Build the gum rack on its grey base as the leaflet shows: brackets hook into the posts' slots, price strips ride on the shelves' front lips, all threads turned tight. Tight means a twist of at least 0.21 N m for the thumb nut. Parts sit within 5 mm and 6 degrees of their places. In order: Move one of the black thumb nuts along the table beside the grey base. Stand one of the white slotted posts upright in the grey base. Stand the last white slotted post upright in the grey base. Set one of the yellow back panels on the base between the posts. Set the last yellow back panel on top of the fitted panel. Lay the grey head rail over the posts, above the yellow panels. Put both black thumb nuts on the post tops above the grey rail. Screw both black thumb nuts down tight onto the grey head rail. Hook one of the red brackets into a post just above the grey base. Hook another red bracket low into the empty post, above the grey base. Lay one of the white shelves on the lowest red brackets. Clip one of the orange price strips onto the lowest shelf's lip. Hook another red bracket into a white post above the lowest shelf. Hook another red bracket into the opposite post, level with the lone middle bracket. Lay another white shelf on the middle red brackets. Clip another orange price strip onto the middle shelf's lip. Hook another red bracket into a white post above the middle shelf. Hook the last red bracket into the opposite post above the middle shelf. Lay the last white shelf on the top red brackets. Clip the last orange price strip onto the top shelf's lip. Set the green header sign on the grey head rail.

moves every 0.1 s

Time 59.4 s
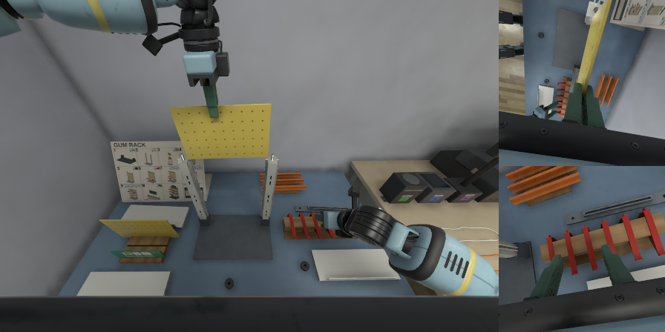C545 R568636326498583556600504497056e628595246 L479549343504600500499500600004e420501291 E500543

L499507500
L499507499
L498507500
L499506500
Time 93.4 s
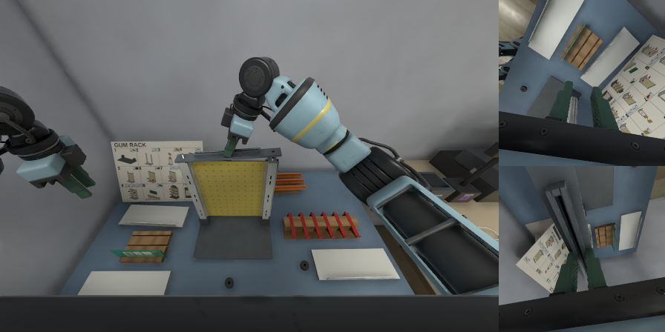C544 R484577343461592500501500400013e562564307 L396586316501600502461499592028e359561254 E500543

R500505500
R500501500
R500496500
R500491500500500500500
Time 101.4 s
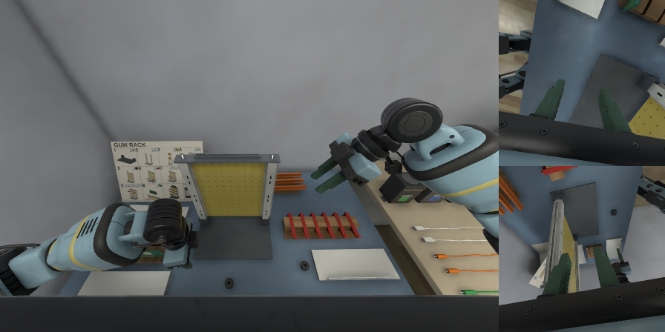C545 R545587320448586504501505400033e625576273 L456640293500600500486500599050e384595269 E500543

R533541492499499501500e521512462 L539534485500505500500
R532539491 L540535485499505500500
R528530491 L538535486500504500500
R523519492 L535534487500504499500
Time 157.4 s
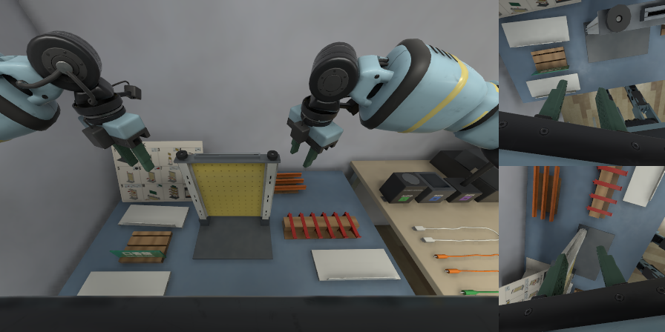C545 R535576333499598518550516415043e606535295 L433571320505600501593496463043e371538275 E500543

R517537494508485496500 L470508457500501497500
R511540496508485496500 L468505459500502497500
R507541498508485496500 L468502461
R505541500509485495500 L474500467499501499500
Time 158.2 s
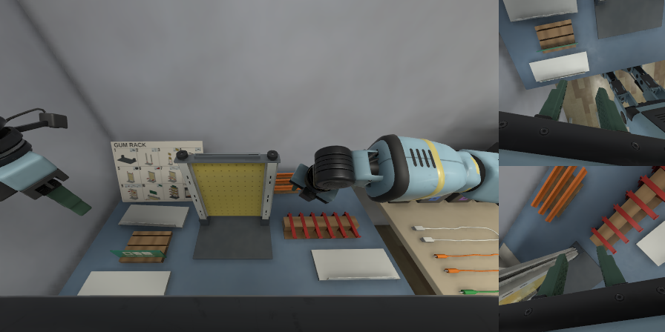C544 R542611332500590543585523452043e616551289 L414573295509600502592492461043e356543245 E500543

R501542499508486493500e499522499
R500539499509486493500e498520498
R501541497509486492500e497522499
R502540495509487491500e496522499
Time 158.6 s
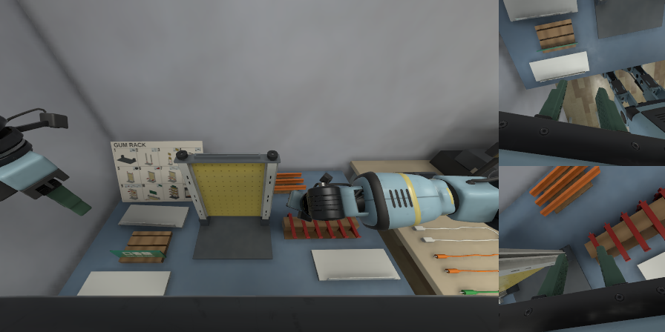C545 R542629332499584554595518474043e615561288 L414573295509600501592492461043e356543245 E500543

R503541494509487491500e496523498
R504538494510487491500e496522497
R504538493509488491500e495522497
R503531495507491493500e494518498
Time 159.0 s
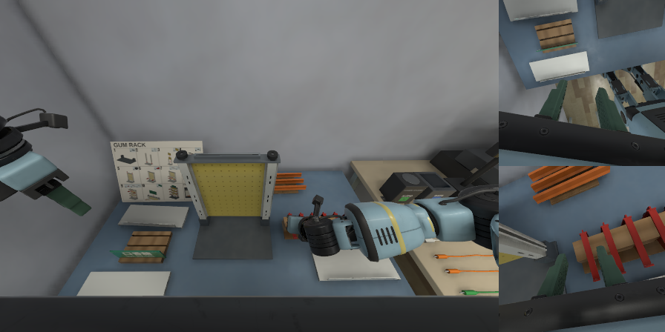C545 R544646329500576565600506494043e613570287 L414573295509600501592492461043e356543245 E500543

R502523497505493494500
R501513499503496497500
hold
R500500500
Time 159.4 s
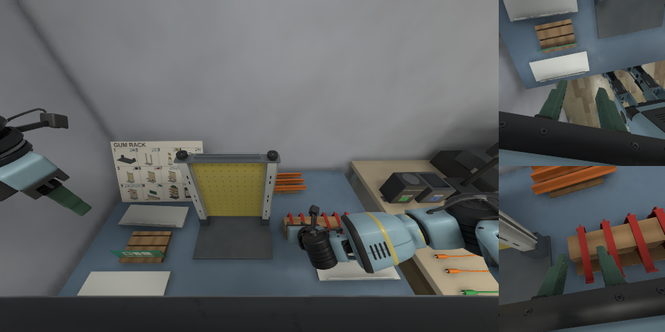C545 R544653329499572569600501501043e611574287 L414573295509600501592492461043e356543245 E500543

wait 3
R500500501
hold
R500500501
hold
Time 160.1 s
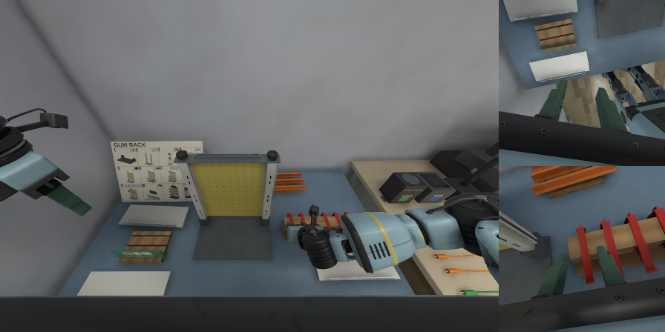C545 R544653329499573569600501500043e611574287 L414573295509600501592492461043e356543245 E500543

hold
hold
R501507500500500499489
R501515500
R500520500
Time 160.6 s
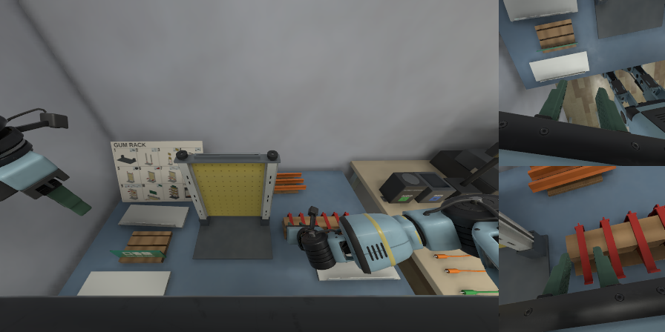C545 R544656329500572569600500500032e610576287 L414573295509600501592492461043e356543245 E500543

R500521500e494511500
R500518500e494509500
R500513499e496507499
R500506500e498503499
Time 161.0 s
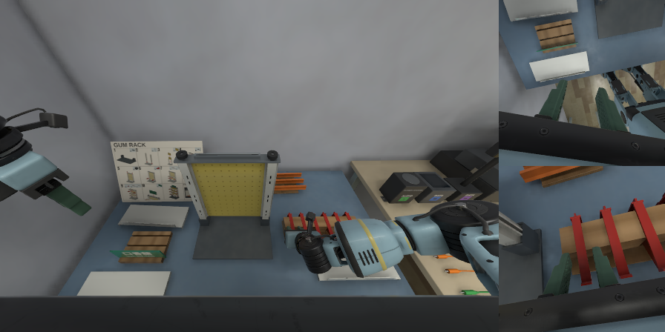C545 R544663329500572569600500500032e608580287 L414573295509600501592492461043e356543245 E500543

Re500501500
hold
hold
R500500500500500500468
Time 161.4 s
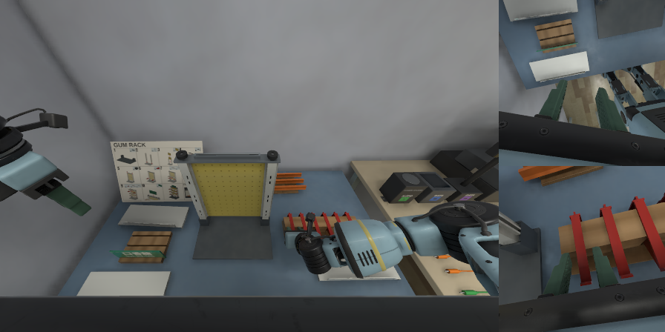C545 R544664329500573569600500500032e608581286 L414573295509600501592492461043e356543245 E500543

hold
hold
hold
R500498500
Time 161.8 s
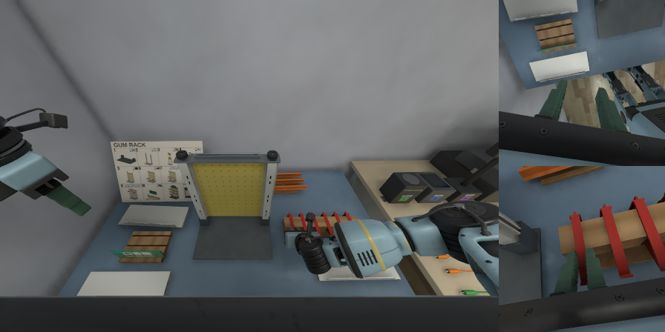C545 R544664329500573569600500500013e608581286 L414573295509600501592492461043e356543245 E500543

R500489500
R500479500
R500474501e507485502
R500473500e506484503
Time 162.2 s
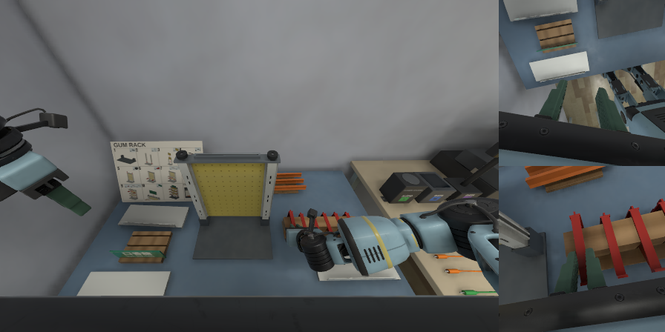C545 R544656329499573569600500501013e610577287 L414573295509600501592492461043e356543245 E500543

R497471498e505485502
R494470495501500501500e503487502
R485475483501501501500e495495505
R476483471e484507509
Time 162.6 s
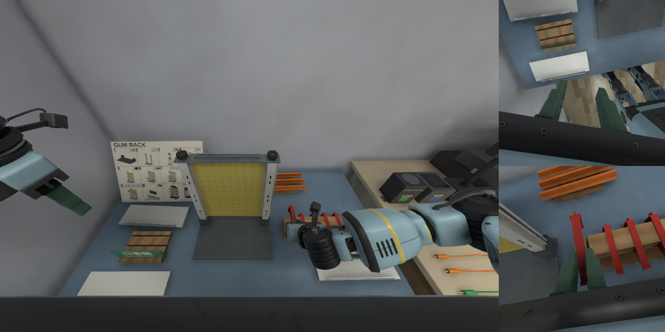C545 R541644325499572569600501500013e611572288 L414573295509600501592492461043e356543245 E500543

R468492467e473517512
R463500470500501500500e464523514
R459504480e457523514
R459506492e457519512
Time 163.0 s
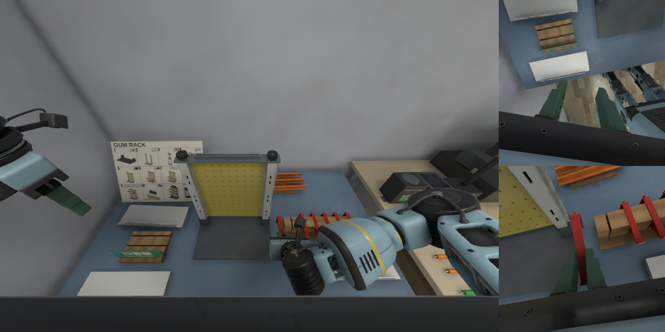C545 R526643313500572569600501499013e597580294 L414573295509600501592492461043e356543245 E500543

R469506506499500500500e469510508
R483505514e484502505
R494502512500500500500e494498502
R498501506
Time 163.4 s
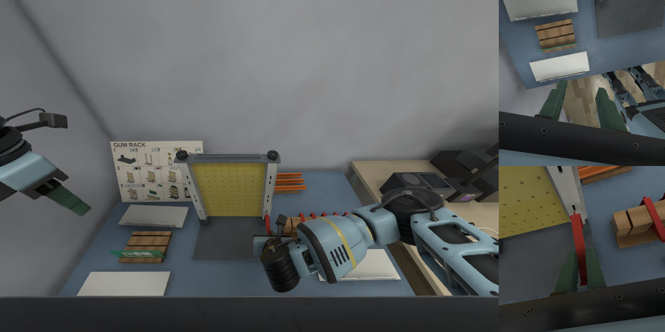C545 R517645317501573569600501498013e588582296 L414573295509600501592492461043e356543245 E500543

R499500502500500500500
hold
hold
R501500500
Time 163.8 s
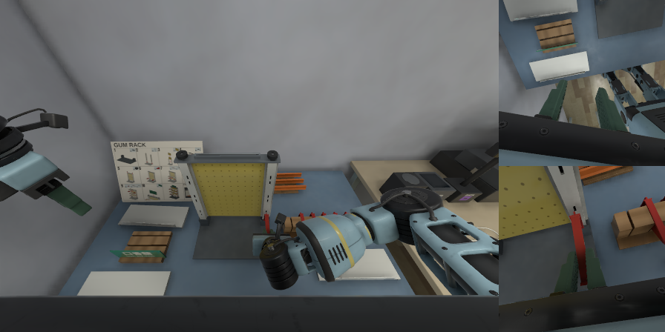C545 R516645317501573568600501498013e588582296 L414573295509600501592492461043e356543245 E500543

hold
hold
R500500499
hold
hold
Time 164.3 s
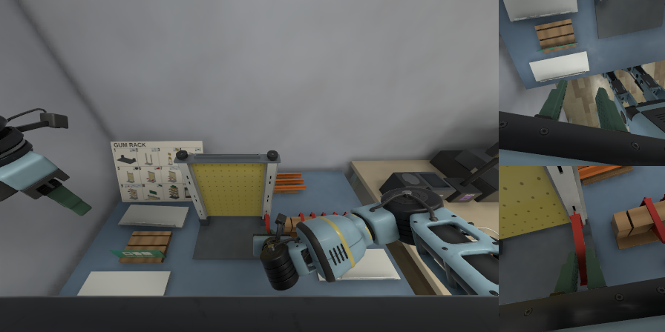C545 R516645317501573569600501498013e588583296 L414573295509600501592492461043e356543245 E500543

hold
R501501502
R501501505
R501501507
R501501507
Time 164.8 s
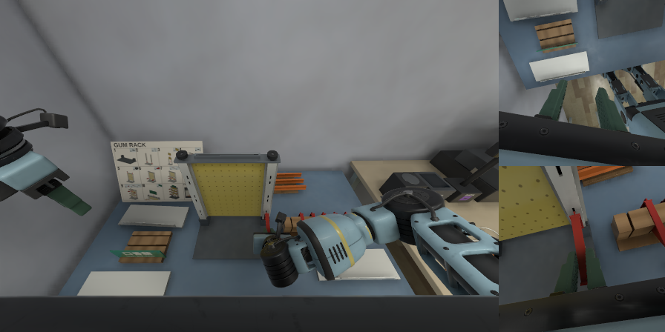C545 R517646319501573569600501499013e588582296 L414573295509600501592492461043e356543245 E500543

R501501505501500500500
R500500503
R499500502
R498500503
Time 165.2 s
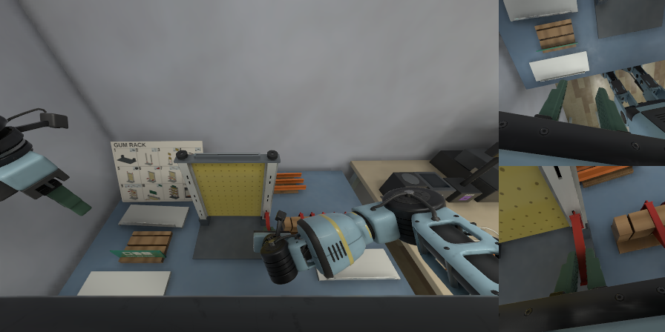C545 R517646320501573569600500498013e588582296 L414573295509600501592492461043e356543245 E500543

hold
hold
R499499504
R500499504
hold
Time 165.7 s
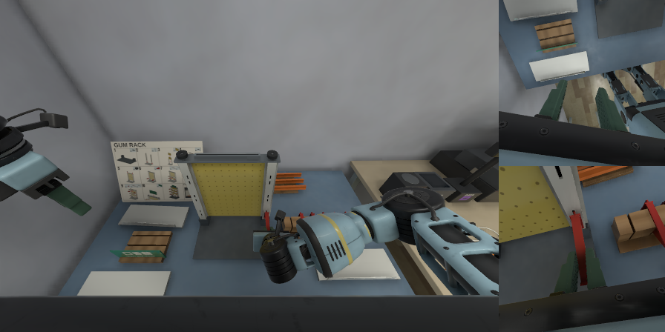C544 R517646320501573568600500498013e588582297 L414573295509600501592492461043e356543245 E500543

hold
R500499502501500500500
R500499499
R500499496500500500500
R500499494
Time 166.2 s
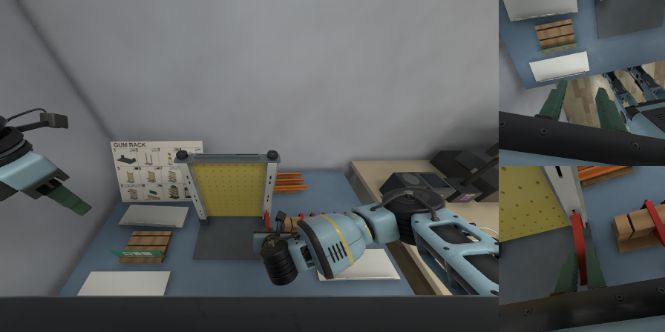C545 R517646319501573568600500498013e588582296 L414573295509600501592492461043e356543245 E500543

R500499496
hold
hold
R499501502
R498501504
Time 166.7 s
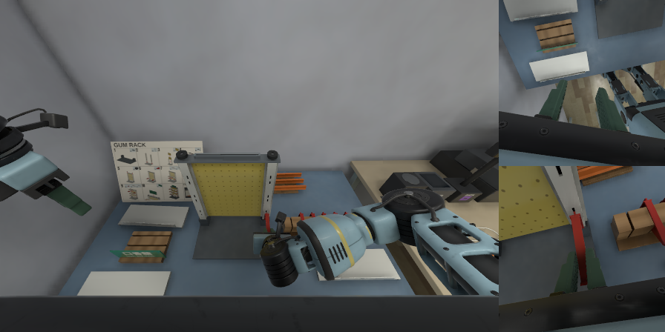C545 R517646319501573568600500498013e588583296 L414573295509600501592492461043e356543245 E500543

R498501505
R499500505501500500500
Re499496502
R502499502
